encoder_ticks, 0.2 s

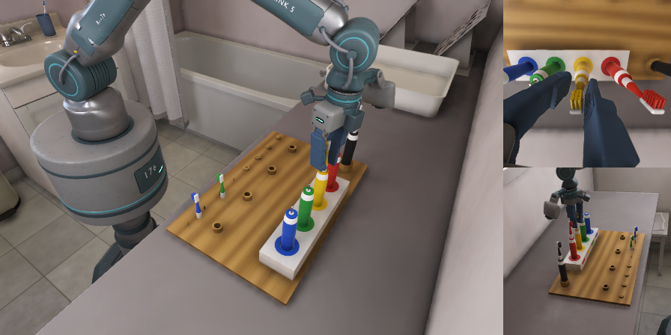R joints 5 42 74 0 64 29, 683 -51 190, -1 1 -100, 56 83 0, 25. Torso joints 189. Camera 666 -603 616, -21 73 -65, 96 28 0
2100,2524,2893,2052,2781,2383,25,189

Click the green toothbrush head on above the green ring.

2100,2499,2863,2053,2837,2383,25,189
